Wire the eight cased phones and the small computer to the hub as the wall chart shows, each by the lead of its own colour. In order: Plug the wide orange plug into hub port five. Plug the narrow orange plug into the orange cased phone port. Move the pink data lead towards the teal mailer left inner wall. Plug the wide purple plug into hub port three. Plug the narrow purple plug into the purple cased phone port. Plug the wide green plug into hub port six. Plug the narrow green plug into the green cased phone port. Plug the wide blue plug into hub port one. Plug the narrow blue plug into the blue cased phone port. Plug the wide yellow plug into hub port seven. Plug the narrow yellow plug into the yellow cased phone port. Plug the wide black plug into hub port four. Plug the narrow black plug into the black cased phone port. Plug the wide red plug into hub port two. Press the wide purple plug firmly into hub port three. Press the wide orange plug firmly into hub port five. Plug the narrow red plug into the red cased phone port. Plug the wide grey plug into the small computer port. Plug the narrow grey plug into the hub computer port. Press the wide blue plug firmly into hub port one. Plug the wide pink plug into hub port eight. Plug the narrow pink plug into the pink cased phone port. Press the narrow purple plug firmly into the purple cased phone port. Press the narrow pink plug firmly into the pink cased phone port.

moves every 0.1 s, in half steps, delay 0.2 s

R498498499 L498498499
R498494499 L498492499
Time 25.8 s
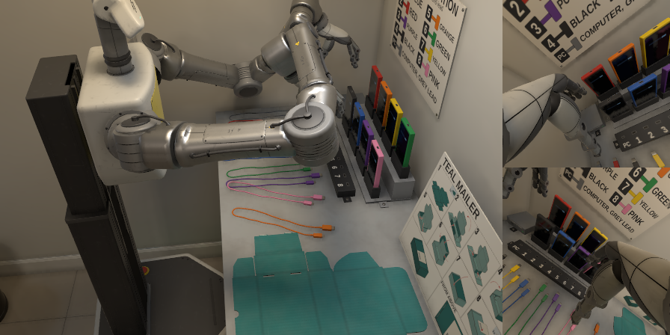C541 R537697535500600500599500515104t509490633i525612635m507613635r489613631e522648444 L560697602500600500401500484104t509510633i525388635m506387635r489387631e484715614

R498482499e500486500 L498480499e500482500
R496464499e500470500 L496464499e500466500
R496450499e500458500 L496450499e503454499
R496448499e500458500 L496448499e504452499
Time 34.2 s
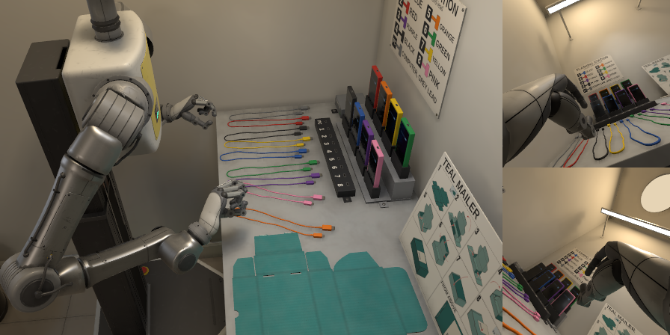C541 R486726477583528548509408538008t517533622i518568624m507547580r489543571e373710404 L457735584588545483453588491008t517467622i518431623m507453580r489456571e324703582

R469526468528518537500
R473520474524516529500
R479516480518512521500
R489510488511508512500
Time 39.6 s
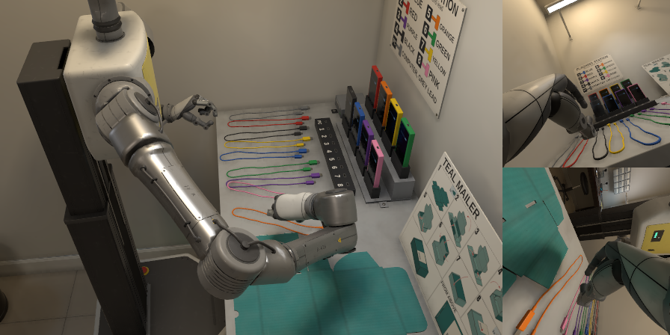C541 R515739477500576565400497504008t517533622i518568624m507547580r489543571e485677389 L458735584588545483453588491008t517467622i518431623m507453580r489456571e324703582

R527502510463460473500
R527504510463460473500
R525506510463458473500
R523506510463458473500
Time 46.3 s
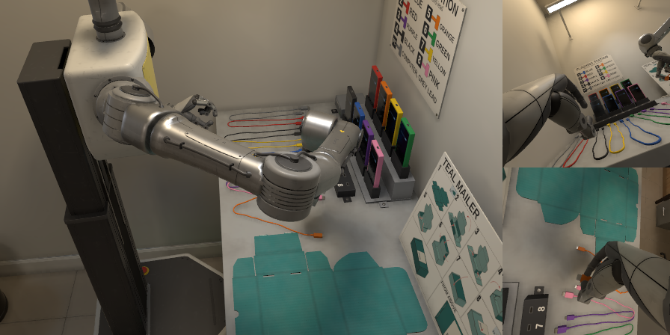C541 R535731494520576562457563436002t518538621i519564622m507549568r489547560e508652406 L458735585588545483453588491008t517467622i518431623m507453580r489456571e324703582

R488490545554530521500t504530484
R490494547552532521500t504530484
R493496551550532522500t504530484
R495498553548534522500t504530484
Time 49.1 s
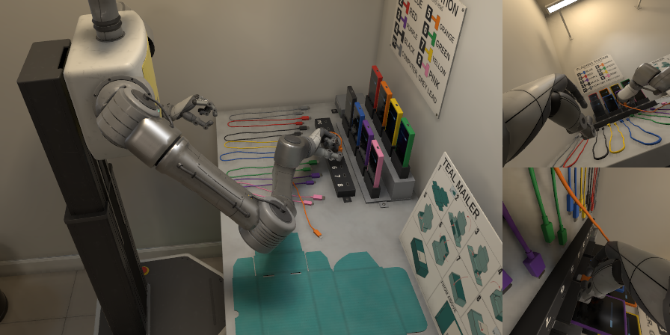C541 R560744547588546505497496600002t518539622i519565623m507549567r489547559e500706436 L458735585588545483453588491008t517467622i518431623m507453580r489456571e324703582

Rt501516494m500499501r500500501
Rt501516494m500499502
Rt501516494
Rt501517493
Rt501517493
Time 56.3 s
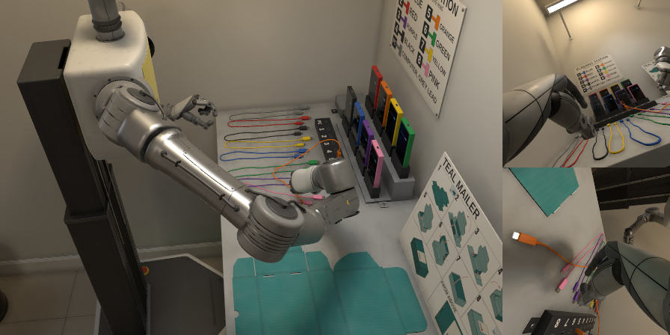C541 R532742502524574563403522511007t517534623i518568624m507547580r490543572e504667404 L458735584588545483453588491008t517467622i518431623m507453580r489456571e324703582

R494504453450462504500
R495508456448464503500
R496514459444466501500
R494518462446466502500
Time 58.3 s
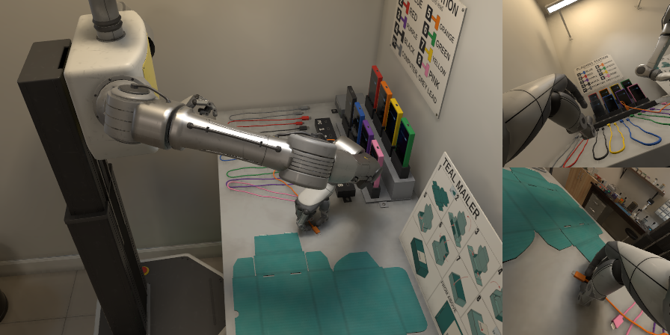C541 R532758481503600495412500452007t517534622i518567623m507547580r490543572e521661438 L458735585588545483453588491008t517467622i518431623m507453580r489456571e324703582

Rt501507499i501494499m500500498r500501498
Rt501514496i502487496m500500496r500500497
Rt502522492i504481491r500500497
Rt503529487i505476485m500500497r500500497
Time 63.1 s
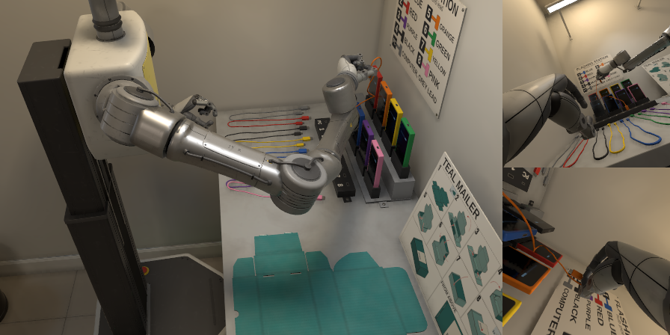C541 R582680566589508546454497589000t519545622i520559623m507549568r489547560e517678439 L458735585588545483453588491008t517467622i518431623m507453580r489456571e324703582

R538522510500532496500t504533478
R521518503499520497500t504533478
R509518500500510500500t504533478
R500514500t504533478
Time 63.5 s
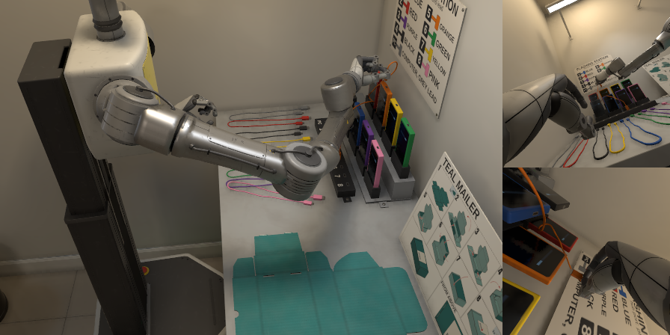C541 R593685568597504522478497598000t519545622i520559623m507549568r489547560e518680452 L458735585588545483453588491008t517467622i518431623m507453580r489456571e324703582

Rt504533478
Rt504533478
Rt504533478
Rt504533478
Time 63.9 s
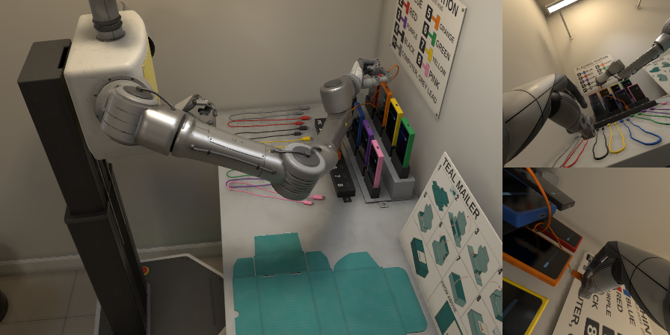C541 R594687568598504519481497598000t519545622i520559623m507549568r489547560e517682454 L458735585588545483453588491008t517467622i518431623m507453580r489456571e324703582

R498498499501500498500t504533478
R499502497502500497500t504533478
R499508497503500495500t504533478
R499510497t504533478
R497512496t504533478
Rt504533478
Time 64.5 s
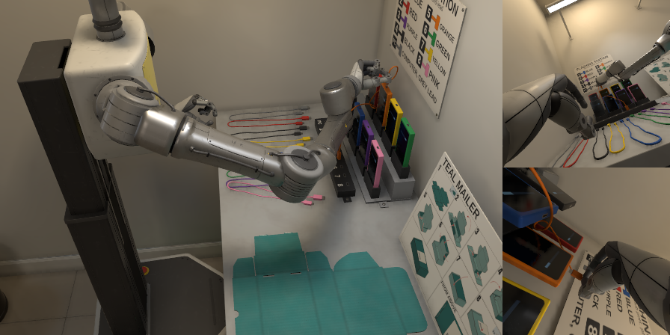C541 R594689568598502519481496598000t519545622i520559623m507549568r489547560e515687455 L458735585588545483453588491008t517467622i518431623m507453580r489456571e324703582

Rt504533478
Rt504533478
Rt504533478
Rt504533478
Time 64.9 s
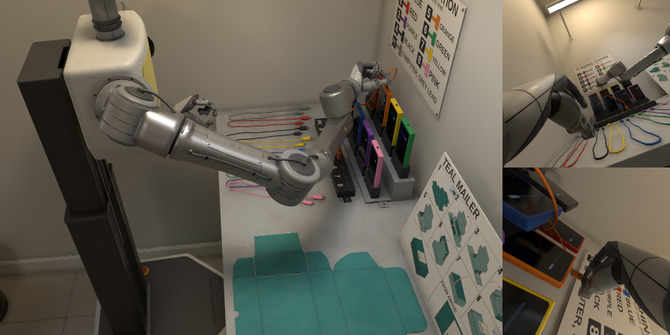C541 R594689568598501519481496598000t519545622i520559623m507549568r489547560e515688455 L458735585588545483453588491008t517467622i518431623m507453580r489456571e324703582

R498506499500498500500t504533478
R498510499501498498500t504533478
R497514496t504533478
R499516497t504533478
R498520499t505533478
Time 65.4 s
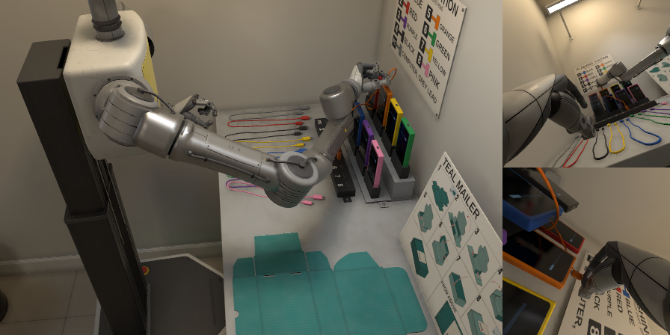C541 R594690568598500520480495598000t519545622i520559623m507549568r489547560e514689455 L458735585588545483453588491008t517467622i518431623m507453580r489456571e324703582

R498520499t505533478
Rt505533478
Rt505533478
Rt505533478
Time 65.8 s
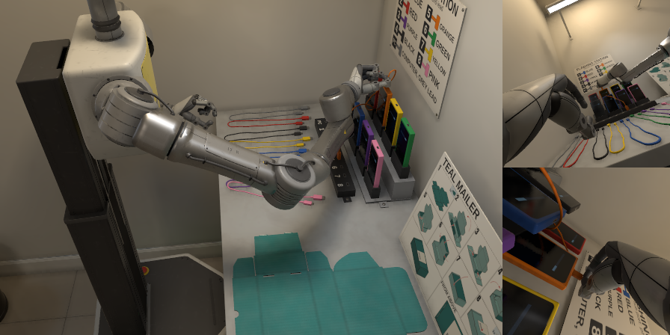C541 R594691568598500520480495598000t519545622i519559623m507549568r489547560e513692456 L458735585588545483453588491008t517467622i518431623m507453580r489456571e324703582

Rt505533478
Rt504532480i507469476 Lt500499500i500501500
R498506499t502523486i505477484m500499503r500499502 Lt500497499i500502499
R497500498t500504496i501494495m500499506r500499505 Lt501490497i502510496m500500498r500500498
R497498498t498490500i499508500m499498510r501496508 Lt500499500i500501500m500499500r499500500
Rt498487500i499511501m500499505r500499507 Lt500493498i501507498m500500499r500500498
Rt498487501i498512502r500499506 Lt499505502i499496503m500500501r500500501
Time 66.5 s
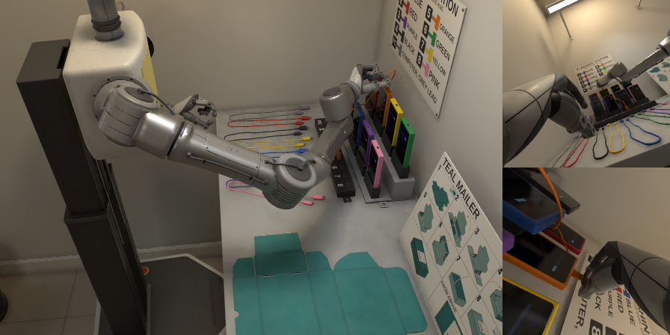C541 R594691568598501520480495598000t519545622i519558623m507548570r489546562e513691456 L458735585588545483453588491004t517464621i519434622m507453580r489456571e324703582

Rt499493500i499505501m500500502r500500504 Lm500500501
Rt500499500m500500505
R497498498
R487498495i500499500
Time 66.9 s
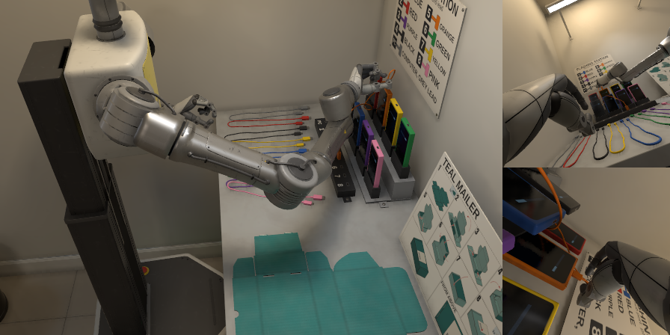C541 R594691568598501520480495598011t517532622i518570624m507547576r489544570e513690455 L458735585588545483453588491003t517463622i519435623m507453579r489457571e324703582

R471498491
R445498483508502502500e494506469
R422502475519506504500e477534464
R405506461531510506500e452570459
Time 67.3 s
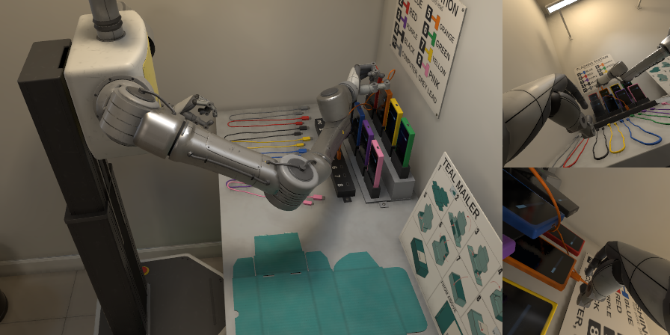C541 R591691567598501520480495598010t517532622i518569624m507547580r489544571e514690453 L458735585588545483453588491006t517466622i518434624m507453580r489456571e324703582

R393508449541510509500 L500498496
R390510438543508510500 L510490483506502501500
R392512431542506512500e408592451 L523484463515506502500
R399514423542506512500e405580445 L544492438525510509500
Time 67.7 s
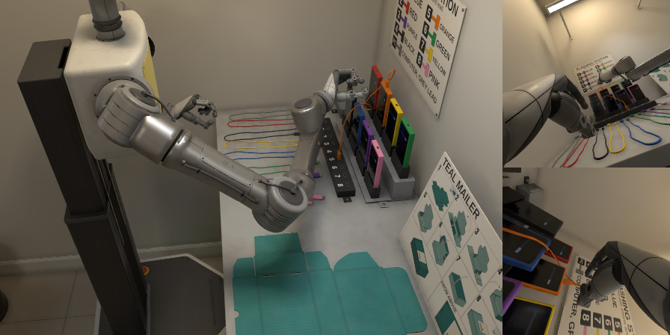C541 R569693558599503515487471595009t517532622i518569624m507547580r489544571e500707442 L458735584588545483453588491006t517466622i518434624m507453580r489456571e324703582

R401518419541504514500e398570441 L563506421531514515500
R404522417540502515500e392558435 L576520417534516521500
R406524413540500515500e390546430 L582532420534518526500
R410526411539500517500e392532423 L584536423534518528500
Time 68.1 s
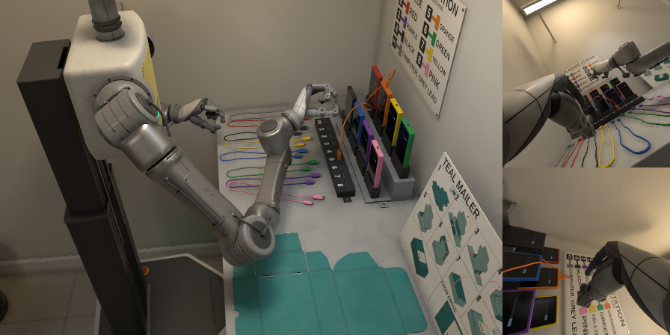C541 R548697542599510514494444583009t517532622i518569624m507547580r489544571e479722429 L469735571582555485446584511006t517466622i518434624m507453580r489456571e333713582

R412528412538500519500e393518422 L581534424534518530500
R413532410537500521500e396502419 L572526424531520531500
R413536410536500522500 L560522421530522533500
R416538409534498521500 L546518418529526534500
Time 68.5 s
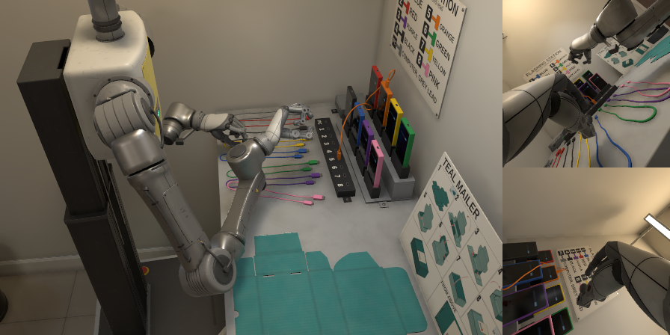C541 R529703523596519519503424564009t517533622i518569624m507547580r489544571e457725412 L486743555568573492434565537006t517466622i518434624m507453580r489456571e356730591

R417542410533500523500 L533512416528530536500
R419546411532500525500 L523506419526538535500
R420550414532500525500e427440422 L512500424527544533500e679514532
R420552414533500523500e437432428 L506494437526550531500
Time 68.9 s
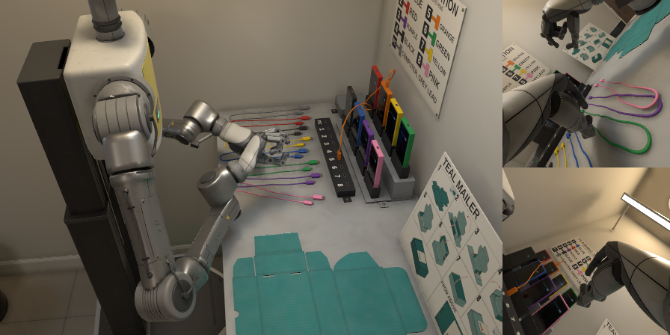C541 R512712504592530525517412544009t517533622i518569624m507547580r489544571e437718394 L495748537547588498431538561006t517466622i518434624m507453580r489456571e391740601

R418554413531500522500e442428436 L503490445524554527500
R417554415528500523500e447428443 L502486455521556523500
R416554416527500522500 L501486462519558520500
R420548421523500520500 L501488466515560518500
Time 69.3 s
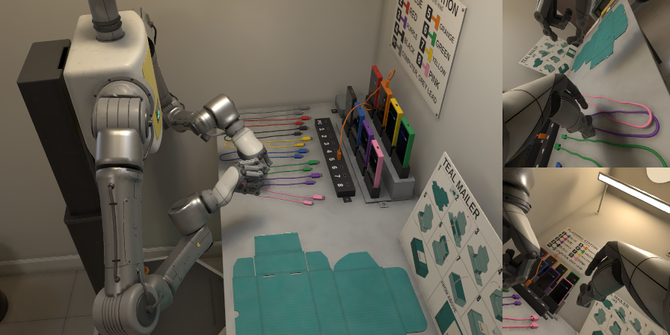C541 R495723486586539534532408523009t517533622i518569624m507547580r489544571e425703380 L496747525528596503453511587006t517466622i518434624m507453580r489456571e425737607

R429540430521498516500 L502494471513560518500e618450511
R443530445515498513500 L506502473509560521500e604450503
R460520461509498508500 L510510474504558521500e594452495
R477510480504500505500 L513516477500554521500e578456491
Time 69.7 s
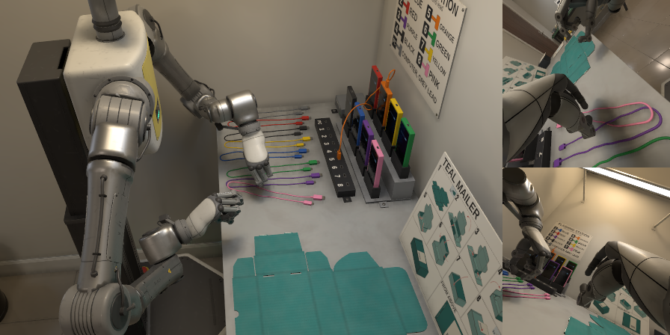C541 R479732471580543542544411508009t517532622i518569624m507547580r489544571e419690373 L496746518518598505494496600006t517466622i518434624m507453580r489456571e450727609

L510518483497546521500
L507516488495536518500
L504512493493524512500
L502506497496512507500
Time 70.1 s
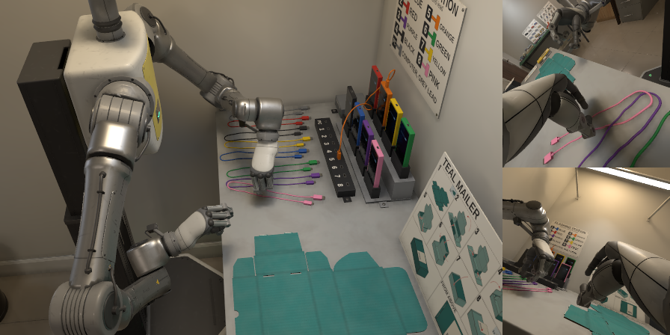C541 R475734467578544544547412506009t517533622i518569624m507547580r489544571e418688372 L498750513506600503528495596006t517466622i518434624m507453580r489456571e462721607

L498500499498504503500
L497498501
hold
hold
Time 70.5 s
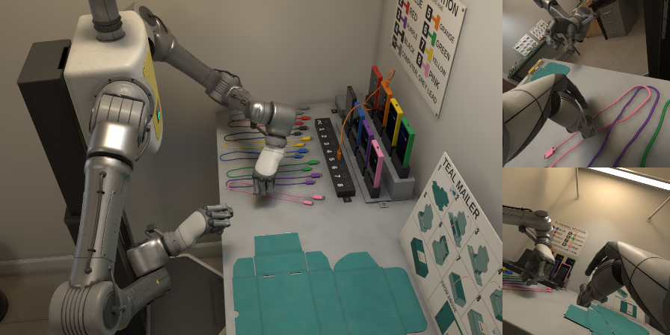C541 R475734467578544544547412506009t517532622i518569624m507547580r489544571e418688372 L498751512500600500539499592006t517466622i518434624m507453580r489456571e466718606

hold
hold
R498500503 L495498502
hold
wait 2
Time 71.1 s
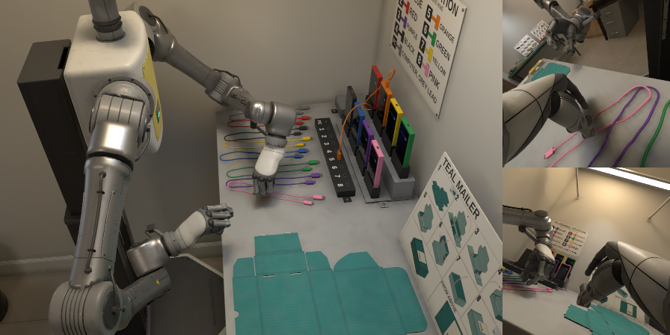C541 R475734467578544544547412506009t517532622i518569624m507547580r489544571e418689372 L498751512500600500539500592006t517466622i518434624m507453580r489456571e465719606

L486510508
L476522514
L479526513
L489524508
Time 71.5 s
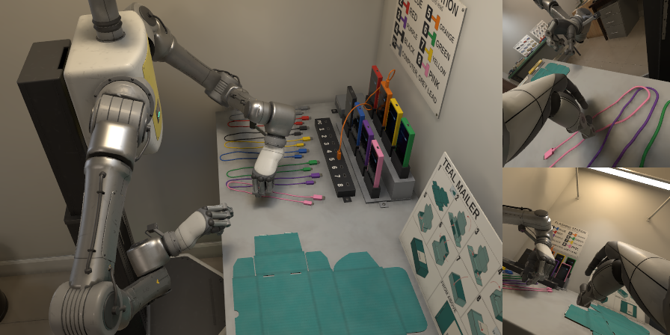C541 R475734467578545544547412506009t517532622i518569624m507547580r489544571e418689372 L496753513500600500539500592006t517466622i518434624m507453580r489456571e463720608

L496522503
L497518501
L499514502
Li499498501
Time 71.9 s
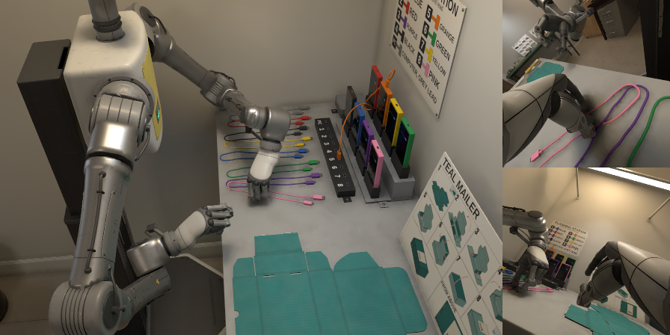C541 R475734467578544544547412506009t517532622i518569624m507547580r489544571e418689372 L494757514500600500539500592006t517466622i519435623m507453580r489456571e461721608

Li500499501
Lt500494499i500504499m500500498r500500498
Lt501487497i502512496m500500496r500500497
L498510503t502476491i504521489r500500497
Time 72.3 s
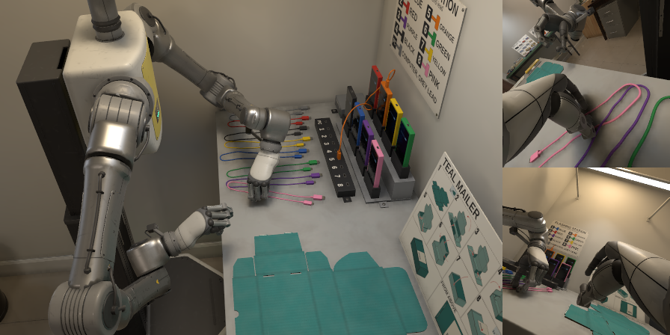C541 R475734467578544544547412506009t517532622i518569624m507547580r489544571e418689372 L494758514500600500539500592006t517466621i519435622m507453580r489456571e461721608

Lt503470486i506526483m500500497r500500497
Lt503472487i505524484m500500497r500500497
L496502503t503473486m500500497r500500497
L496486503t503472485i506525482m500500497r500499497
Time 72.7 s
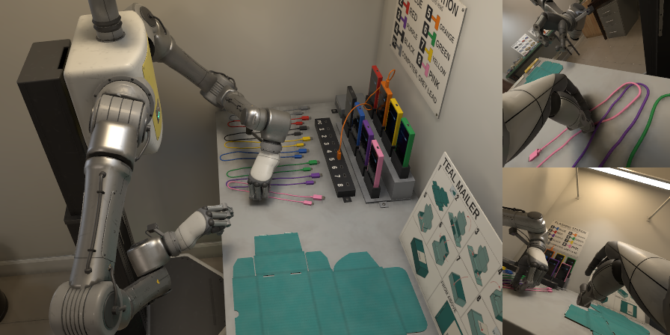C541 R475734467578544544547412506009t517532622i518569624m507547580r489544571e418689372 L494758514500600500539500592000t519456619i520444620m507453575r489456567e461721608

L496464503t503471484i506526481m500500497r500499497
L498434503t504470482i507527479m500500497r500499497
L497416505t504469481i507528478m500500497r500499497e526478503
L497406510t504468481m500499497e531474501
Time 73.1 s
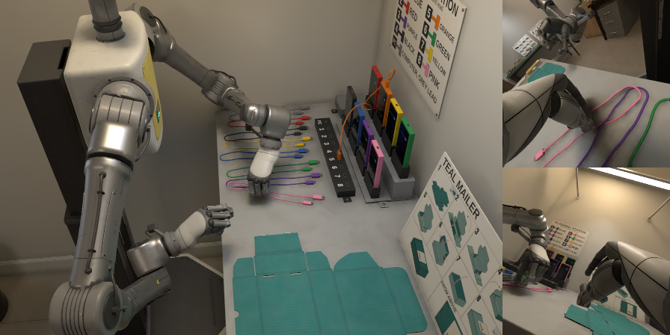C541 R475734467578544544547412506009t517532622i518569624m507547580r489544571e418689372 L494753514500600500539500592000t519456621i520444621m507453572r489455563e462720608

L495402509t504468480r500499498
L497402510t504468480i507529477r500499499
L497402510t504468479
L496400511t504468479
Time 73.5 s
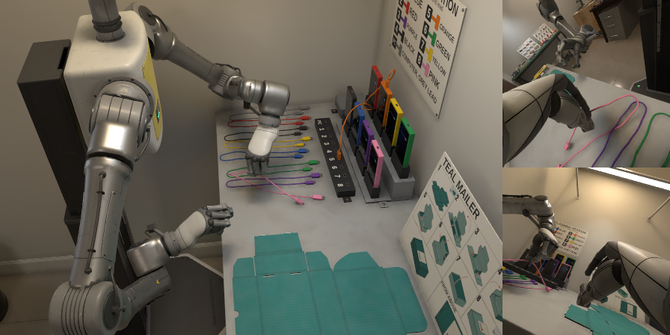C541 R475734467578544544547412506009t517532622i518569624m507547580r489544571e418689372 L494731516501600500539500592000t519455622i520444622m507452568r489454560e470713610

L496400511t504467479i507530476
L496402511t504467479e541452496
L496402511t504467479e542450494
L497402510t504467478i507531475e543446492
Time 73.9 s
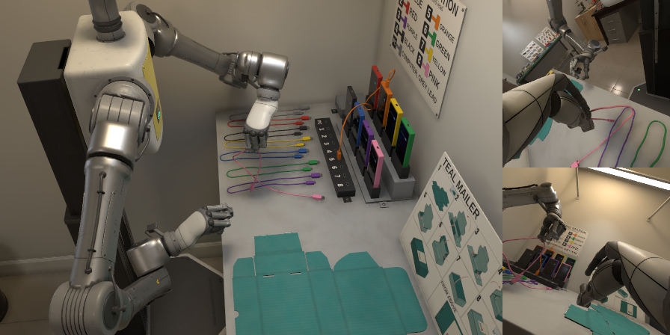C541 R475734467578544544547412506009t517532622i518569624m507547580r489544571e418689372 L493710518501600500539500592000t519455622i520444623m507452568r489454560e479703611

L498400508t505467478
L498400508t505467478
L496402507t505467478
L496402507t505467478
